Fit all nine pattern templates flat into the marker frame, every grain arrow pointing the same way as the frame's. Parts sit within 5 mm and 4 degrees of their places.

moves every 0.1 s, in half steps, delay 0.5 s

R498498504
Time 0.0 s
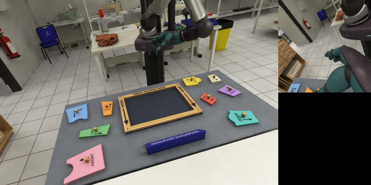C536 R511570443411541480478502598096t515488623i521606624m504606625r487607622l472604602e551498494

hold
Ri501500500r500489501l500498501
Ri502500500m501500500r500458494l502476507
Ri502500500m502500500r502437467l506446496
R498500501m502500500r503450448l507439468
Rl505462455
Rl501489465
Rl500500486
Rr500501495l501500495
Rl501501497 B502498505
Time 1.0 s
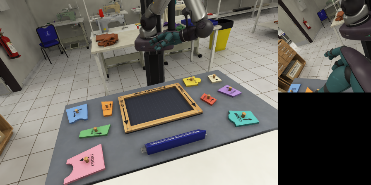C536 R511570443411541480478502598096t515488623i523605624m505606625r488550602l476562605e551498494

Rl500501497 B506494517
Rr500500499l500501499 B511488533
B516483547
B521479559
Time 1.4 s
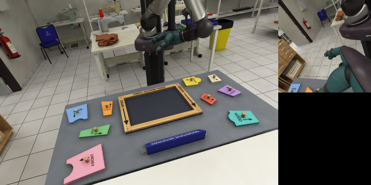C536 R511570442411541480478502598096t515488623i523606624m506606625r490540570l478538563e551498494

B524477566
B525476570
B525476569
B523478564
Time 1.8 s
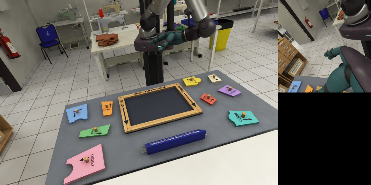C536 R514570440413541474472502596096t515488623i523606624m506606625r490540566l479539560e551498495

B519481555
B514486543
B509491527
R498498504 B504496511
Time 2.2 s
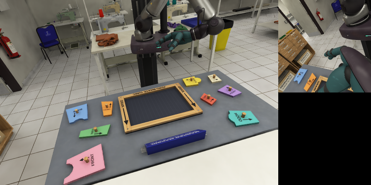C536 R525570435420541457453502588096t515488623i523606624m506606625r490540566l479539560e550498495

hold
hold
hold
hold
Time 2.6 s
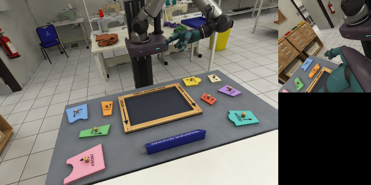C536 R534570432427541445440502580096t515488623i523606624m506606625r490540566l479539560e550498496

R501504495498488504500t500505501i500493501m500494500
R508510490497476507500t500512501i500485501m500488500
R517518485496458512500t500513501i501486501m500488500
R524524478496446516500t500513500i501489500m500488500
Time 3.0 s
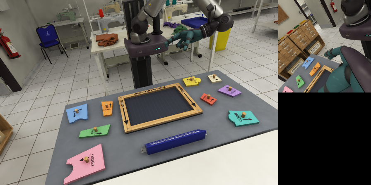C536 R535570432428541444440502580096t515488623i523606624m506606625r490540566l479539560e550498496

R534528475496436521500t500512500i500489500m500488500
R541528475499434522500t500513500i500489500m500488500
R547528476502432522500t500513500i500489500m500488500
R551528481505432523500t500511500i500488500m500488500e521514539
